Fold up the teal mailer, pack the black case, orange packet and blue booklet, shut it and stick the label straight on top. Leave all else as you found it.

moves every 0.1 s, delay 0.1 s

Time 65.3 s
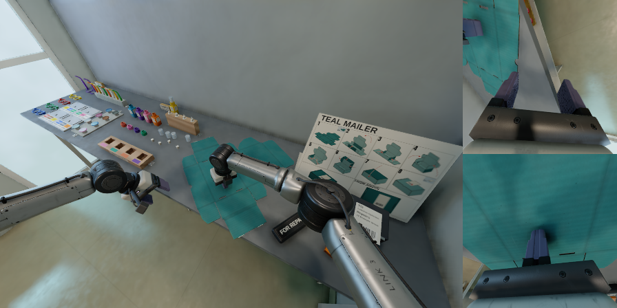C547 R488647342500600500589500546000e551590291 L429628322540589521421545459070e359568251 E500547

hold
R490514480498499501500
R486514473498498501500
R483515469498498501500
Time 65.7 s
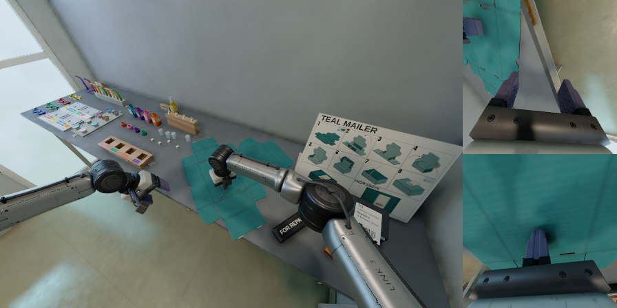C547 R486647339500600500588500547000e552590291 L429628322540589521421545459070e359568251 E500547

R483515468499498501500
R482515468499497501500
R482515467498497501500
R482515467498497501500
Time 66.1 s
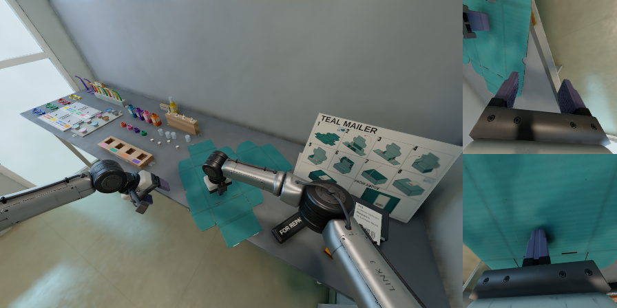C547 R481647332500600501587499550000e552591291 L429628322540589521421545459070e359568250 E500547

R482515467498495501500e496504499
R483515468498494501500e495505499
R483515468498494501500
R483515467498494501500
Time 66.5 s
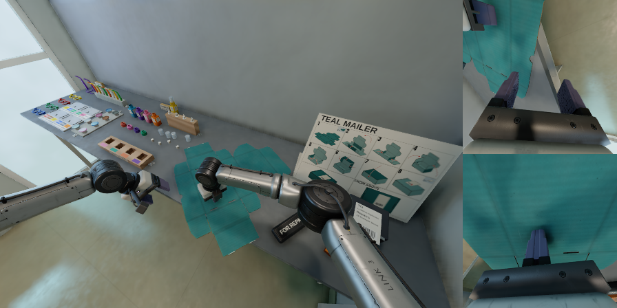C547 R477647325501600501583499555000e551591291 L429628322540589521421545459070e359568251 E500547

R483515466498493501500
R483515467498493501500
R483515467498494501500
R483515467498494501500
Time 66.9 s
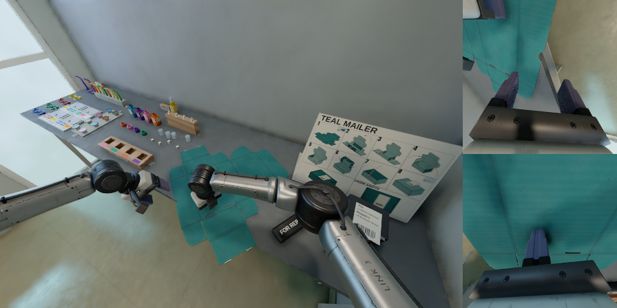C547 R472647317501600501578499563000e549591291 L429628322540589521421545459070e359568251 E500547

R484515468498494501500
R488515474498495501500
R492515481
hold
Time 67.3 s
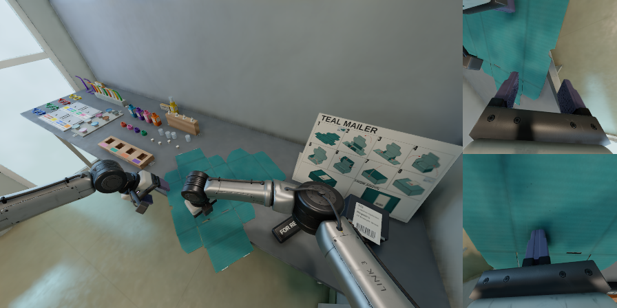C547 R469647312501600501574499567000e547592291 L429628322540589521421545459070e359568251 E500547

hold
R497505492
R499497498497502501540 L499502494
R504494503499514501540 L502504494
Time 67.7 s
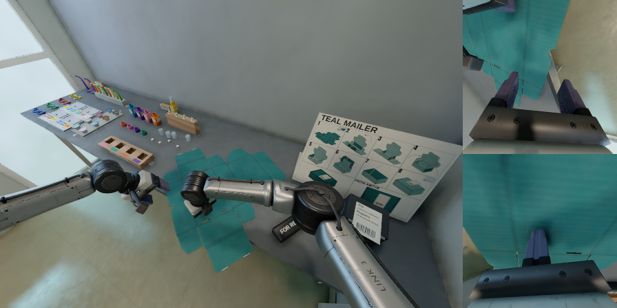C547 R469646312501600499575500566000e548591292 L429628321540589521421545459070e359568252 E500547

R510493507500528501540e511497501 L506504498
R513495508500534500540e511497501 L508505500
R512496505500535500540 L508507498
R510497503500534500540 L506508496
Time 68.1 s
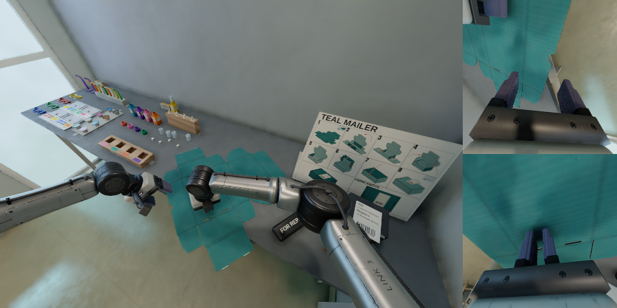C547 R474644315500600499597500526023e552591292 L432630320540589521421545459070e360568252 E500547

R509498503500534500540 L506507496
R510497505500535500540 L507506497
R511497506500535500540 L507506498e503499504
R511497505500535500540 L507506498e503499504
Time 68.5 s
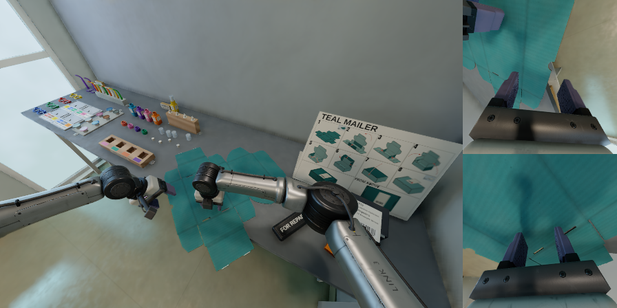C547 R478642317499600499597500474059e556592292 L435633319540589521421545459070e361569254 E500547

R510497504500535499535 L506506497500501500500e503501504
R510497504500535499500 L506507497e502503503
R510497504501535500500 L507506497e502502503
R511498505501535500500 L508507497e502502503
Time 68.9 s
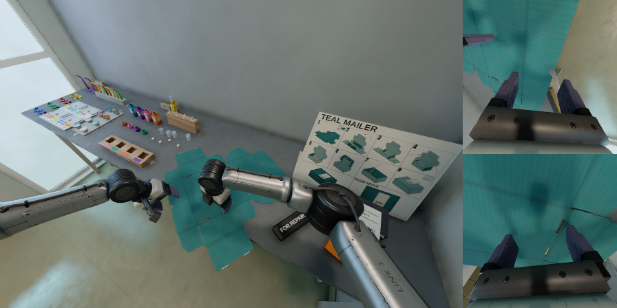C547 R482641319500600500571500429094e560593291 L438636318540589520420545459070e362570256 E500547

R511497504500532500500e505501500 L507506497e503501503
R506498502500520500500e506500500 L504504499
hold
L499500500
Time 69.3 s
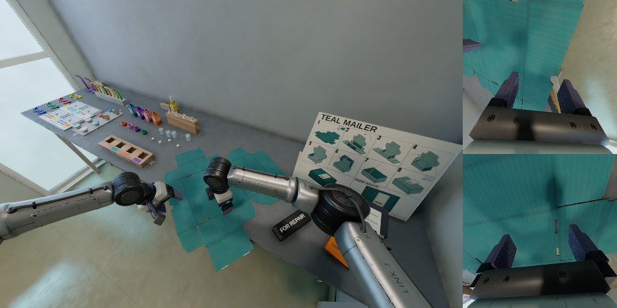C547 R485640320500600500545500411094e562593291 L440637317540589520420545459070e363570257 E500547

R500500500
hold
hold
L500500501
L500500503
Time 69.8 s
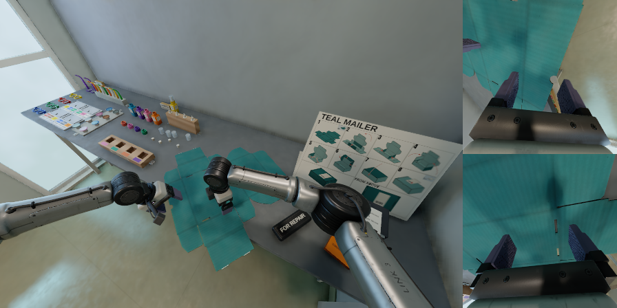C547 R485640320500600500546500411094e562593291 L439637317540589520421545459070e363570257 E500547

R501501500 L501500503
hold
hold
R499500500 L500500500
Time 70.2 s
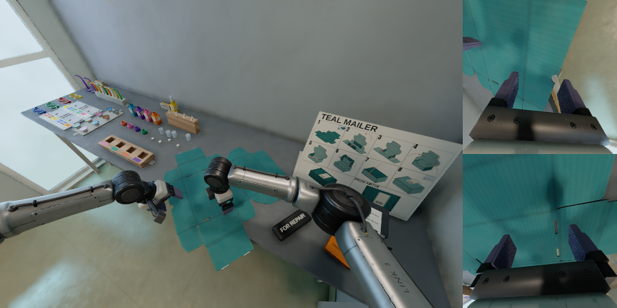C547 R486640320500600500546500411094e562593291 L440637318540589520421545459070e363570257 E500547

hold
R499505500 L500505500
R499516500 L502516500
R499522499 L503523501e506508507
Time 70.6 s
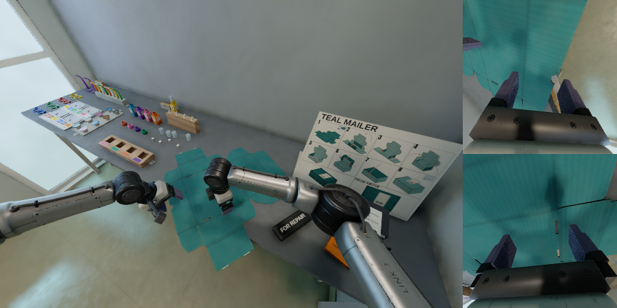C547 R485642320500600500546500411094e562593291 L440639318540589520420545459070e363571257 E500547

R500518499 L505520502e507506508
R500511500 L507512504e507505508
R500509500 L509505505e507503508
L508498504e506499507
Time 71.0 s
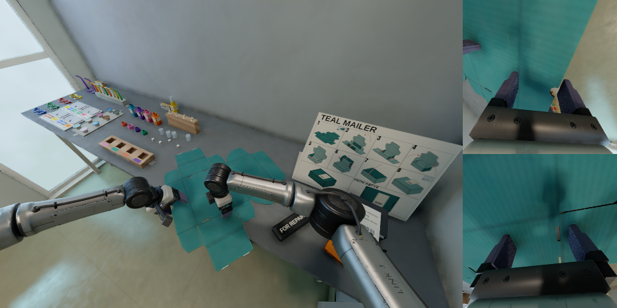C547 R485647320500600500546500411094e561597290 L443647320540589520420545459070e367575262 E500547

L505490503500500501500
L503484505499500502500
L504480510499500503500
L505479515499500503500
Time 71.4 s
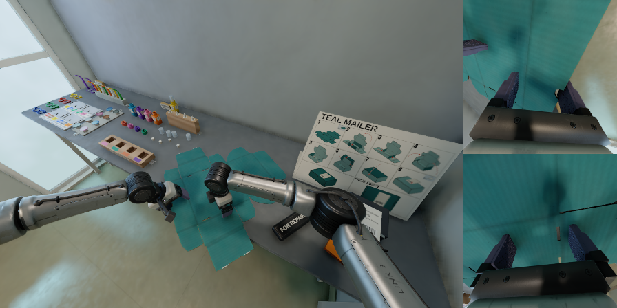C547 R485646320500600500545500411094e561596290 L444641322537591519419542458071e369571264 E500547

L506478519499500503500
L507479522499500503500
L508480524499500502500
L511483525499500501500e519490516
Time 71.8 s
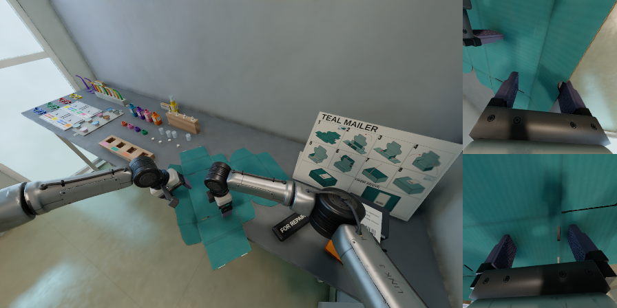C547 R485646320500600500545500411094e561597290 L446633330533593517417537458070e374568269 E500547

L515487525
L520492523500500501500
L525497518
L527503514
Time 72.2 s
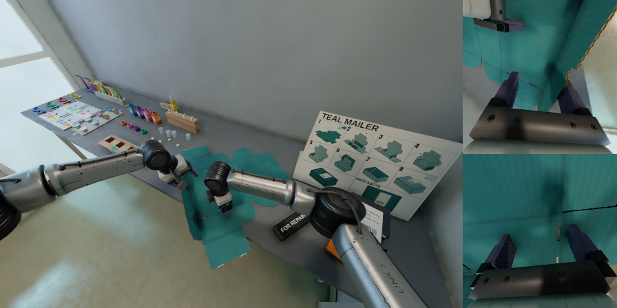C547 R485646320500600500545500411094e561596290 L454629340532594516417535457070e384565276 E500547

L526509511500500500500
L522514509
L516514506500500500500
L510511503
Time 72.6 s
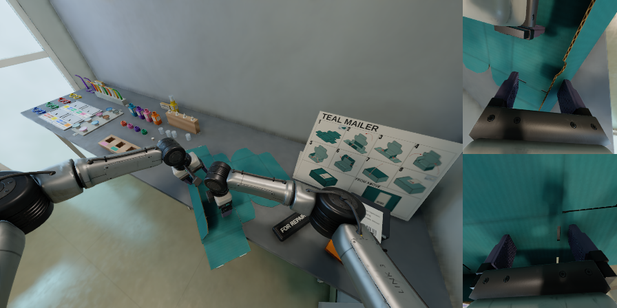C547 R485646320500600500545500411094e561596290 L462633345531594515416535457070e392568282 E500547

hold
L498501497
R501508497 L488493492e488491493
L480491488499500502460
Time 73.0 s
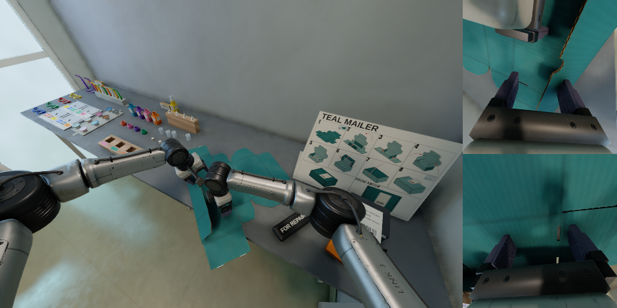C547 R485645320500600500545500411094e561596290 L461632344531594515416535457070e391567281 E500547

R501507497 L476498488496500508460
L477506489493500514460
R501506497 L478512490491500517500
R501505497 L479514490491500517460
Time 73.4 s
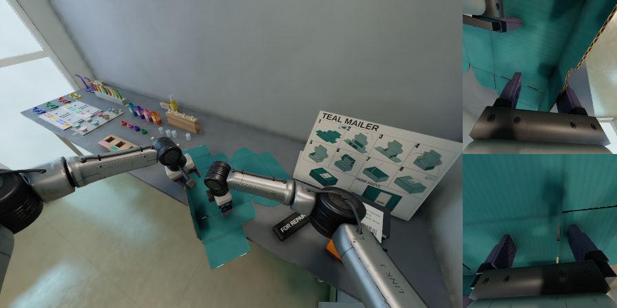C547 R485645320500600500545500411094e561596290 L451633340514599507412516455052e390563280 E500547

L482515491493500514468
R501504497 L487512493496500509460
L494507496498500504466
hold
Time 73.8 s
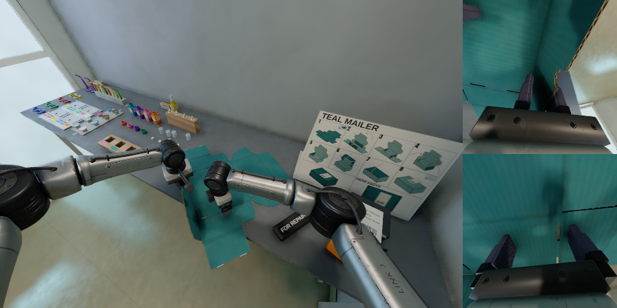C547 R485645320500600500545500411094e561596290 L445637337500600500411500454021e392563282 E500547

hold
hold
L496502499
hold
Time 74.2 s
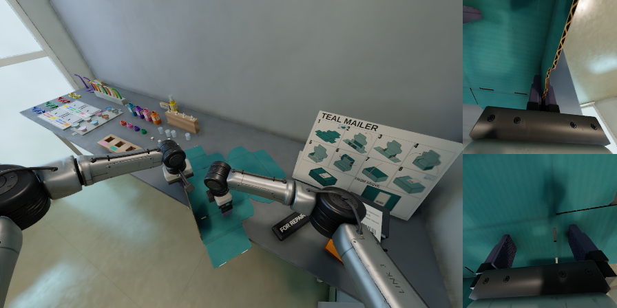C547 R485645320500600500546500411094e561596290 L446637337501600500410501456002e392563282 E500547

hold
R499494498
R501484499500499500466 L496502498499497501500
R509481503503494500500 L497502494499492501500
R519485507506488500500 L499502489500486501500
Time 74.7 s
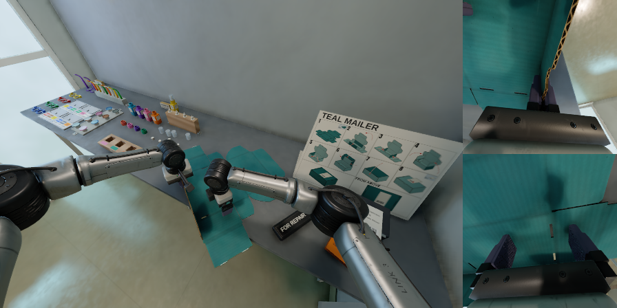C547 R487640320500600502549501413094e564593291 L445637337500600500413500451002e392563281 E500547

R524488509508485500500 L501502487500483500500
R524489510507485501500 L503502487500483500500
R522490513507485501500 L503502487500483500500
R521491515507485501500 L503502487500484500500
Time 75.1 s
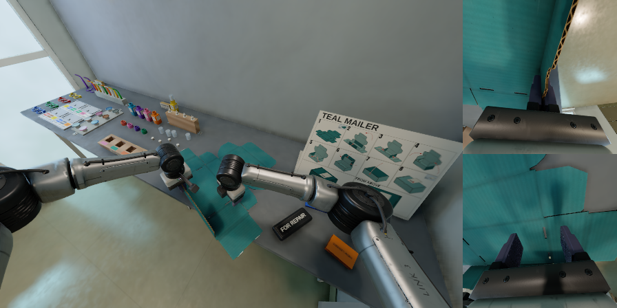C547 R496635325497599513567511427060e574590290 L446637331500600500427500432002e389562280 E500547

R521492517507485502500 L504502487500484500500e499495499
R520493519507485503500 L505502487500483501500
R518495521507485503500 L506502487499483501500
R516496524506485503500e515495496 L506502488500483500500
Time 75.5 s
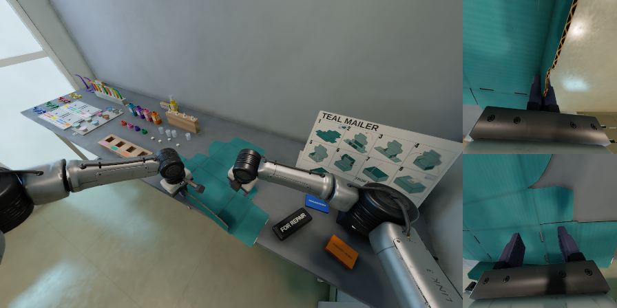C547 R505632334489597522581521446060e583588288 L448637326500600500445500416002e388560279 E500547

R515497526506485503500e514494496 L507502489500483500500
R512497527506485504500 L507502489500483501500
R511499528506486504500 L508502489500483501500
R509500530506485505500 L508502490500483501500
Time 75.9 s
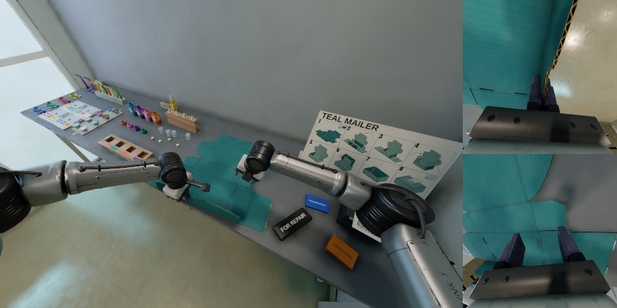C547 R510631346479594526590530467060e587587287 L451637321500600500466500406002e388560279 E500547

R506500531506485505500 L509502491500483501500e506496503
R505500530505486505500 L509502492500484501500e506496503
R502500518503491503500 L506502495500489501500e504498502
R501501506 L502502497
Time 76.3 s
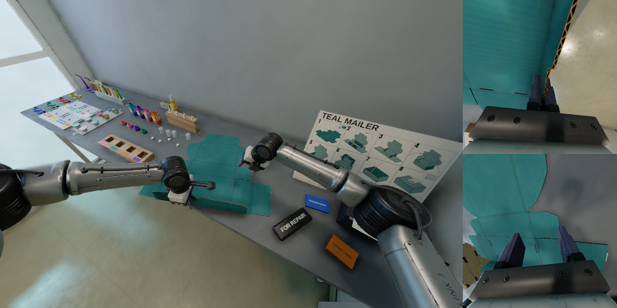C547 R512631357467590527592537487060e586588287 L454637319501600500486500401002e390558280 E500547

hold
hold
R500500499
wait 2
R499500498
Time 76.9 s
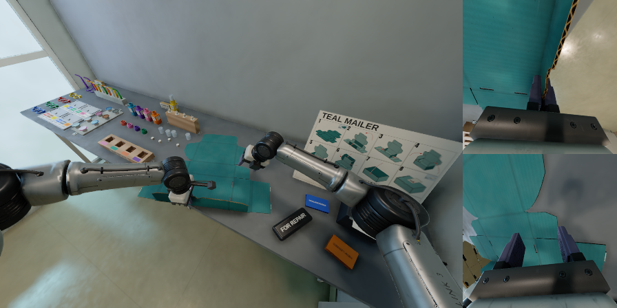C547 R512631357467590528592537487060e586588287 L454637318501600501487501401002e390558280 E500547

hold
hold
hold
R498513500500499500500 L499500499499500499500
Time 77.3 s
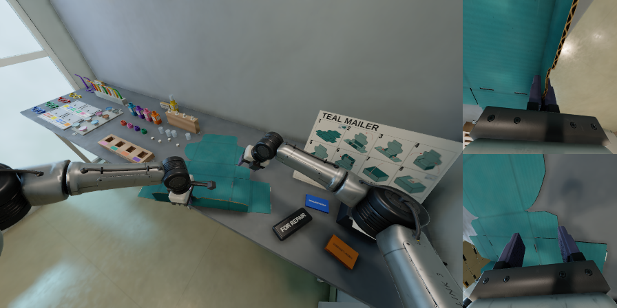C547 R512631357467590528592537487060e586588287 L454637318501600501487501401002e390558280 E500547

R496525499 L499498499499500497500
R495526499500499500500 L499496500499500496500
R496518500 L499495500499499496500
R495509501 L499497500499499497500
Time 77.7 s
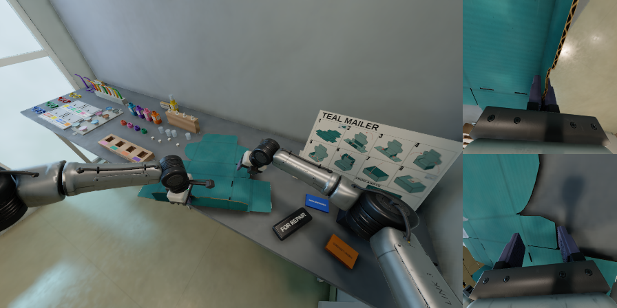C547 R510640357467590527592537488060e584593287 L454636318505600499487500401002e388558279 E500547

R493502501 L500499500
R491498501 L500500500500500499500
R492495501
R492489501 L501500500
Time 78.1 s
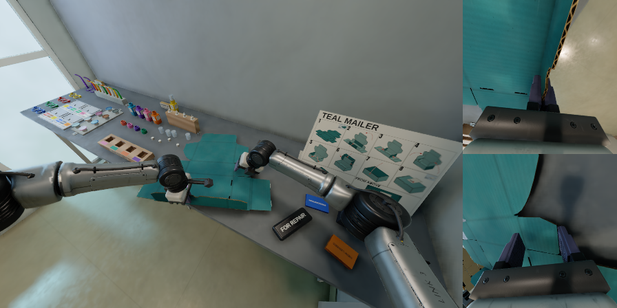C547 R507640357467591527592537488060e581593288 L453636318505600499488500401002e387559278 E500547

R491483501
R488480501e494487504
R485480501
R480483502 L502501500500502500500
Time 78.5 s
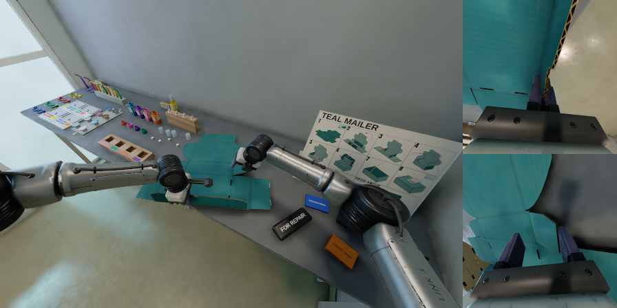C547 R503632358467591527592537488060e578589289 L453636318505600499489500401002e387559278 E500547

R476488503499500499500 L502503500500502501500
R474494503499500496500 L502503500500502502500
R473499503500500494500 L501503499500502502500
R474505503500500493500 L501503499500501502500
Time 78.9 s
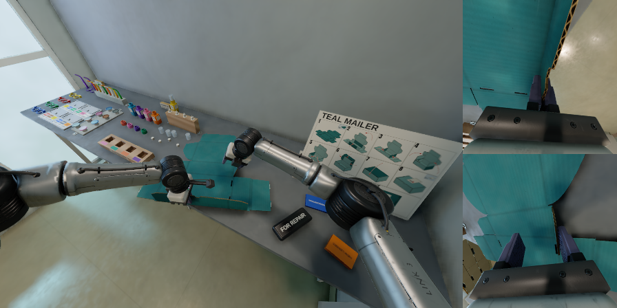C547 R492629359472592526594532488060e566586292 L454637318502600500488500401002e389559279 E500547

R476509503499500494500 L501504499500501502500
R478512503499500494500
R481515503499500495500
R484518502500500496500
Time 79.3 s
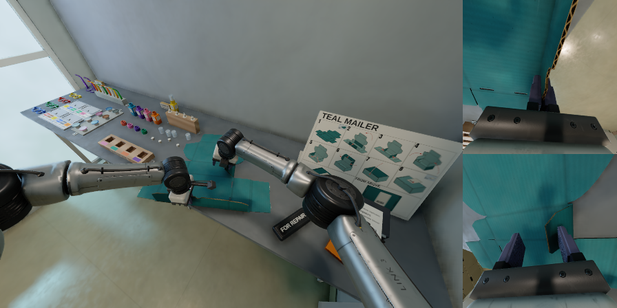C547 R483634360480595525596523488060e551587293 L454638318500600500488500401002e390559280 E500547

R487519501500500497500
R491518500
R495516500
R499509501
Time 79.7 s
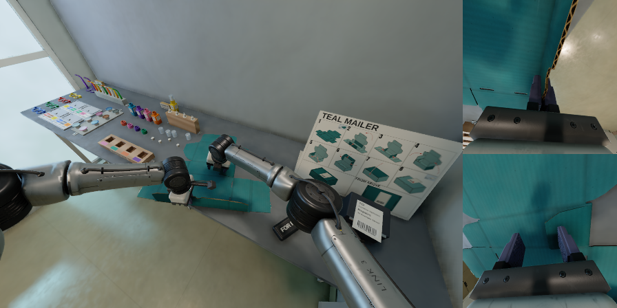C547 R478641361483595525597520488060e544589292 L454638318500600500488500401002e390559280 E500547

R500504500
R506490499501500502500e514493503
R514474498501500504500
R524463495501500505500
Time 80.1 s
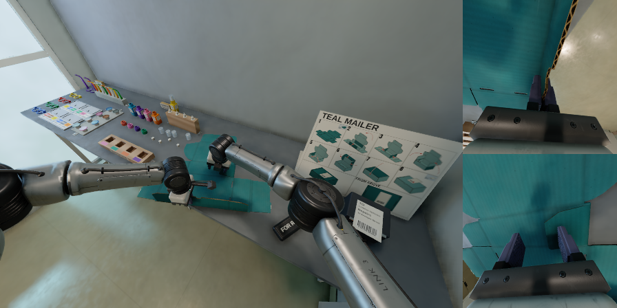C547 R481636360481595525597522488060e549586293 L454637318500600500488500401002e390559280 E500547

R528466489500498505500
R532475473497494499500
R535485458494489492500e548488495
R537490450493487489500e544488494
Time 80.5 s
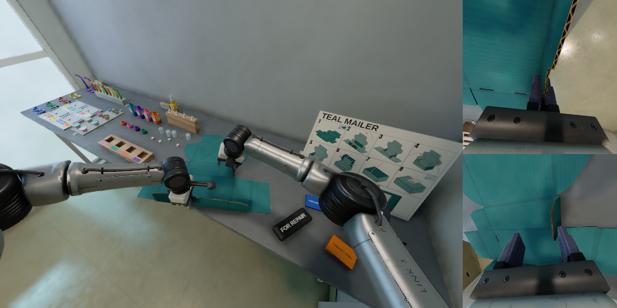C547 R494625350481596520598520495060e569582292 L454637318500600500488500401002e390559280 E500547

R537492447492486489500e541489492
R531494445492484489500e536489491
R523496444493482490500
R512500442494479492500
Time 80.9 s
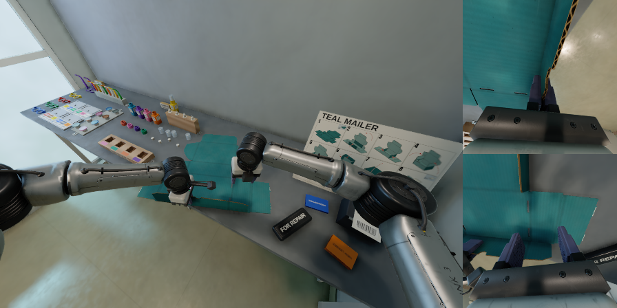C547 R507622327493599508598506517060e585577289 L454637318500600500487500401002e390559280 E500547

R504503442495476493500
R500509450496478495500
R500515463496482496500
R501525482497488498500
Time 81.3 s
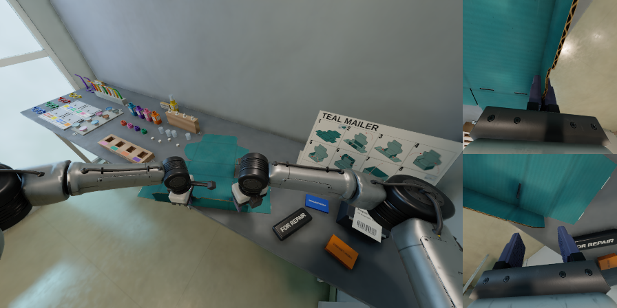C547 R508625306499600501589500546060e589579287 L454637318500600500487500401002e390559280 E500547

R501531500499493499500e499513499
R506524516499496500500
R509513526500495500500 L500502500
R508505532500491500500
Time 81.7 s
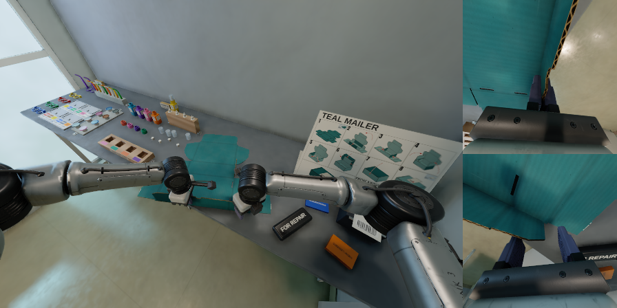C547 R511635311500600500584500554060e589583287 L454637318500600500487500401002e390559280 E500547

R503502533500486500500
R496500533500484500500
R488499531501484500500
R480499526501484500500
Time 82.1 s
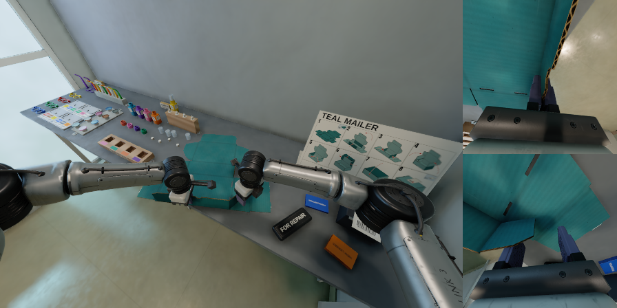C547 R509636325500600500570500572060e582583289 L454637318500600500488500401002e390559280 E500547

R474500521500485500500
R469500513500485500500
R467500505501485500500e468495507
R467500496501486500500
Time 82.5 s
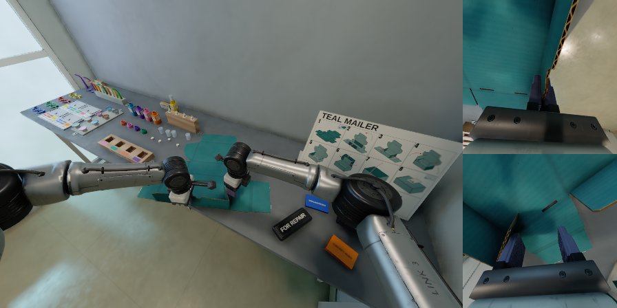C547 R497635331500600500551500586060e568582292 L454637318500600500488500401002e390559280 E500547

R470500489500487500500
R476501484500489500500
R484501485500493500500
R493500490500497500500
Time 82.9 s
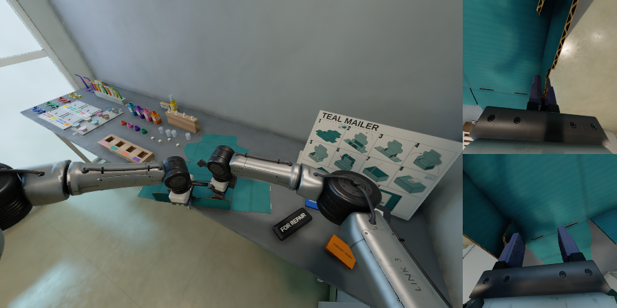C547 R487635326500600500537500593059e561582293 L454637318500600500486500401002e390558280 E500547

R497498496
R501485503500498500500
R504472508500495500477
R504471503500493500500
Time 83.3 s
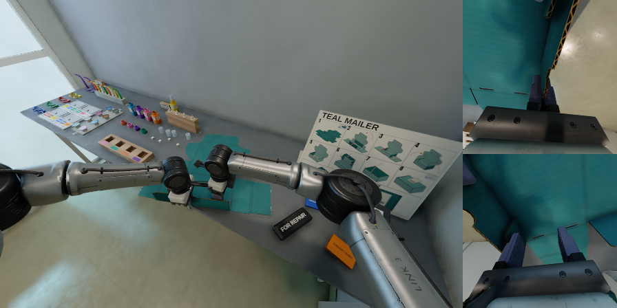C547 R487629327500600501532499595060e561579294 L454637318500600500486500401002e390558280 E500547

R499479490499492500500
R491489474499490500500
R486497465500489500500
R488507470500491500500e498501500
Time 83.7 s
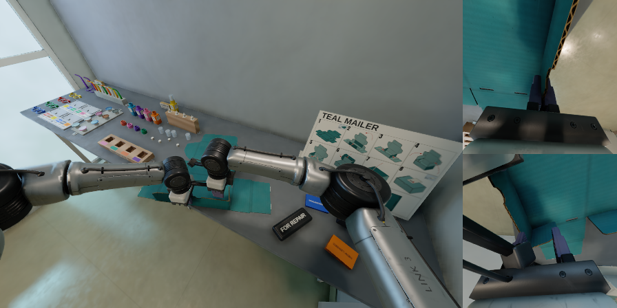C547 R484624318500600500518500598036e562576294 L454637318500600500487500401002e390558280 E500547

R492515481500494500500
R497522493
R499525499499499500484
R500524501
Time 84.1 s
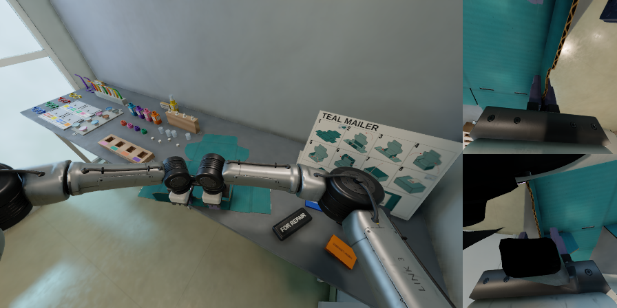C547 R482632314500600500513500599036e561581293 L454637318500600500487500401002e390559280 E500547

R500521501500500500464
R500513501
hold
hold
